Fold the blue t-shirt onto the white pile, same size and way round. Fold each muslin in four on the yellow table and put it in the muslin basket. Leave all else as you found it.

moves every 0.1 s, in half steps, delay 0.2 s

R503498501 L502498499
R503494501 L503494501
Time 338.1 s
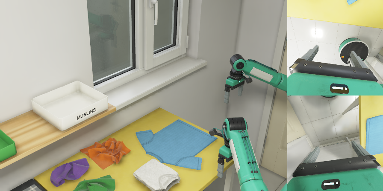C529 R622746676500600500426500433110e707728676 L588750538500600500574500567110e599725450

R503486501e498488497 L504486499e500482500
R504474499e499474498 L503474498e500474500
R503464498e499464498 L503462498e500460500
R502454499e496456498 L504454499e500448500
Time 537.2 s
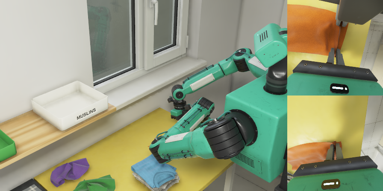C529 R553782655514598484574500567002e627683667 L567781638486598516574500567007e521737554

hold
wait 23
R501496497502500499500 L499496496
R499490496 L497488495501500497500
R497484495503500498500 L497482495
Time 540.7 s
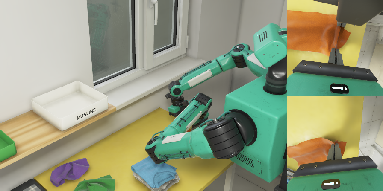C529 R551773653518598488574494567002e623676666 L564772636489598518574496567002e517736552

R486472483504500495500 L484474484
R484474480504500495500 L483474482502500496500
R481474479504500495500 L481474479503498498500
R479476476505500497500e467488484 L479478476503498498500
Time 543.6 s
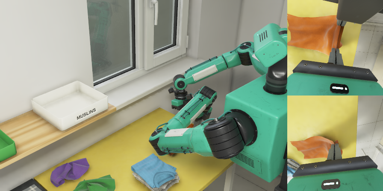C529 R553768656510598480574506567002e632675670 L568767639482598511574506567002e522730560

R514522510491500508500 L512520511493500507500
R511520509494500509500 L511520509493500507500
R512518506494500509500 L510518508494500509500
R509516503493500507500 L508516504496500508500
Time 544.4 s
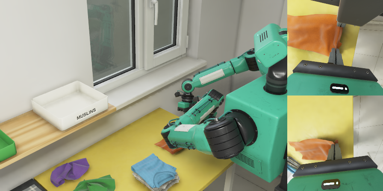C529 R559778661498595470572522566002e644684671 L573777644470595501572522566002e535728568

R502504499
L501498497
hold
hold
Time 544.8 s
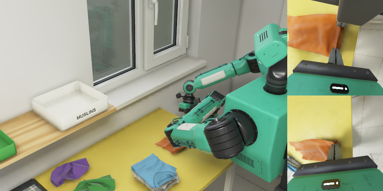C529 R560780662495594467571526565002e646687672 L573779645467594498572526565002e538728570

hold
R501498497500500500532 L501498497500500500531
hold
hold
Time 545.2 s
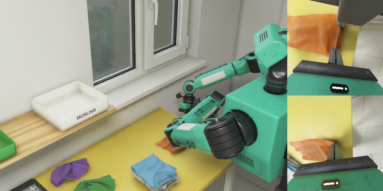C529 R560780662495594467571526565002e646687672 L573779645467594498572526565002e537728570

hold
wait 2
L502498499
R506498505503500498500 L508498504503500498500
R514498510505500494500e493490500 L514498510505500494500
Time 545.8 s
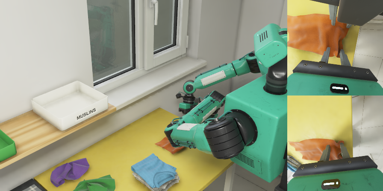C529 R560780662495594467571526565034e646687672 L573779645467594498572526565033e537728570

R519496514507500493500 L517498515507500493500
R519496516507500493500 L517498515507500493500
R516496513509500492500 L515496511509500492500
R513494508509500489500 L512494506509500489500
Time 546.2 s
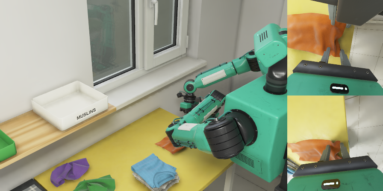C529 R563780665499596471572521566034e646685672 L577779648471596502573521565033e539728570

R504484502509500489500 L504484499509500489500e481500494
R497470499510500490500 L499472496510500490500
R494458499510500490500 L499460491510500490500
R494452499509500489500e476468497 L498456487509500489500
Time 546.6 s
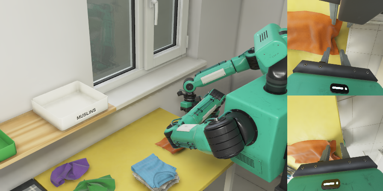C529 R564778667506597477574511567034e644682672 L578777649478597508574511567033e537729569

R496460498509504492500e479472498 L497466485508506490500
R496474498508508494500e486484497 L493480486503512493500
R501484497505514497500e494490499 L491488484499516496500e488496496
R502492496504520499500 L492492481496520498500e476498490
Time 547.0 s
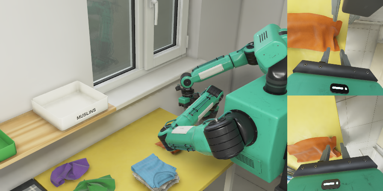C529 R563769667512598484575501566034e641675671 L578769647486598515576501565033e531729566

R504494495506524501500 L487494477496522498500
R504494495504524502500 L483494475497524499500
R503492493504524502500 L481494472497526499500
R504492492506526501500 L481496469494526499500
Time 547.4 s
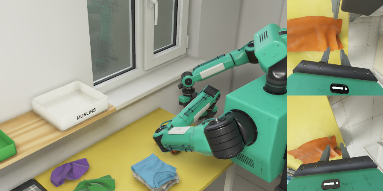C529 R564768667510598486585499553034e642673672 L575768643490598515585501552033e525729563

R506494491506526501500e510488500 L478496469494524499500
R506496491505526504500 L477496470496526498500e465494481
R506494491506526501500 L474496469496526498500
R508494490506526501500 L472494466494526499500
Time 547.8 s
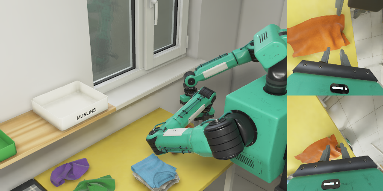C529 R565767665506599488593499536034e645671672 L571767637493599514594502534033e518729559

R509498489506528501500 L473498465494526499500
R509496492504528502500 L473498468496526498500
R509496489504526502500 L473498468496528498500
R508498487507526503500 L472498470494528499500
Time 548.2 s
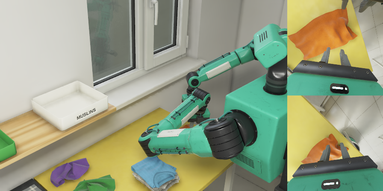C529 R566766664503600491599499515034e647669672 L565766630497599512599501514033e510727554

R509498489506526501500 L474498472494526499500
R511498488504528499500 L475498474496526501500
R510500486503528501500 L473500475496526501500
R510502486503526501500e500496500 L473502475497526499500
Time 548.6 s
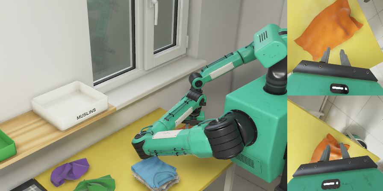C529 R569766662500600494600500495034e651668672 L559766624500600508600500493033e503726548

R511502485502526499500e497494499 L476502475498526501500
R512504482502524499500 L476504475497524502500
R513506484502524499500 L477506477497524502500
R513506484502526499500 L477506477498524501500
